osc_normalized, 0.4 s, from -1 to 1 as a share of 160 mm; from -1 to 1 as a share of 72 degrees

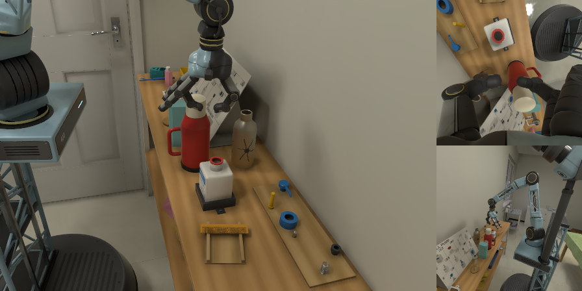R 570 -23 255, -2 0 -100, -98 17 2, 28, tips 0 -27 158, 30 122 159, 0 24 160, -30 124 157. Base. Camera 499 -932 714, 10 84 -53, 100 -9 4

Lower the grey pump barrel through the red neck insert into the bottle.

[-0.153, 0.550, 0.120, 0.001, 0.005, -0.028, 0.63, 0.000, 0.000, 0.000, 0.000, 0.000, 0.000, 0.000, 0.000, 0.000, 0.000, 0.000, 0.000, 0.000, 0.000, 0.000]
